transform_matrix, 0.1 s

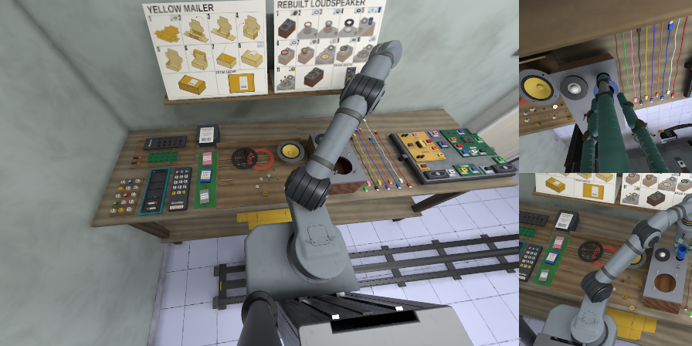R 582 -307 1036, -1 0 -100, 50 -87 0, 50. Base. Camera 8 162 1612, 52 -5 -85, -10 -100 0
matrix: 0.866 0.500 -0.007 0.582 0.500 -0.866 -0.002 -0.307 -0.007 -0.002 -1.000 1.036; gripper: 0.050
base: 0.000 0.000 0.000

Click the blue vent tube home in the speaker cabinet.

matrix: 0.866 0.500 0.002 0.581 0.500 -0.866 -0.003 -0.306 0.000 0.003 -1.000 1.030; gripper: 0.040
